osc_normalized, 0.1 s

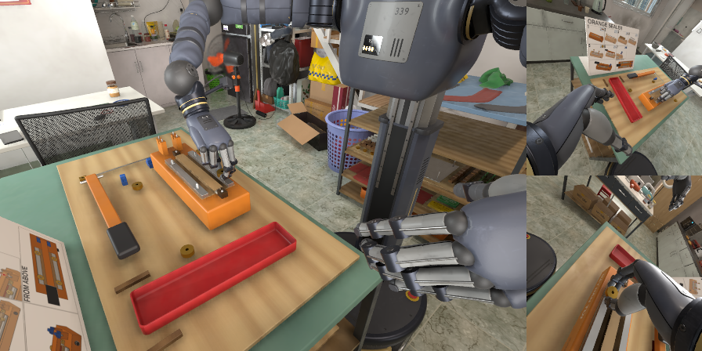R 496 -133 98, 0 0 -100, 0 100 0, 18, tips 16 30 125, 23 63 125, 6 64 125, -10 43 56, -22 42 51. L 516 297 256, -36 -74 -57, -93 31 18, 96, tips 15 12 123, 21 -106 124, 4 -106 125, -13 -107 122, -28 -104 102. Base. Camera 766 371 441, -51 -67 -54, -78 63 -3

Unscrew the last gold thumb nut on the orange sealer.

[-0.002, 0.000, 0.000, -0.005, 0.003, 0.312, 0.92, -0.007, 0.000, 0.000, 0.000, 0.000, 0.000, 0.000, 0.000, 0.000, 0.000, 0.000, 0.000, 0.000, 0.000, 0.000, 0.000, 0.000, 0.000, 0.000, 0.000, 0.000, -1.00, 0.000, 0.000, 0.000, 0.000, 0.000, 0.000, 0.000, 0.000, 0.000, 0.000, 0.000, 0.000, 0.000, 0.000, 0.000, 0.000, 0.000, 0.000]
